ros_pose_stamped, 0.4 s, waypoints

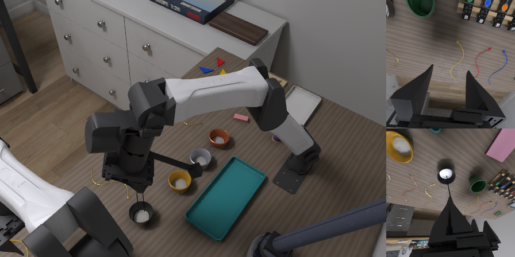R 300 93 135, 16 23 -96, -64 76 8, 0. L 396 296 126, 0 0 -100, 1 100 0, 75. Camera 10 370 808, 35 -55 -76, -81 -59 6
right_pose: {position: {x: 0.3003, y: 0.0930, z: 0.1354}, orientation: {x: -0.335, y: 0.931, z: 0.083, w: 0.117}}
right_gripper: {position: 0.0000}
left_pose: {position: {x: 0.3964, y: 0.2963, z: 0.1263}, orientation: {x: 0.005, y: 1.000, z: 0.001, w: 0.000}}
left_gripper: {position: 0.0750}

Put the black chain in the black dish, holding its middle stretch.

right_pose: {position: {x: 0.3002, y: 0.0928, z: 0.1352}, orientation: {x: -0.335, y: 0.931, z: 0.083, w: 0.116}}
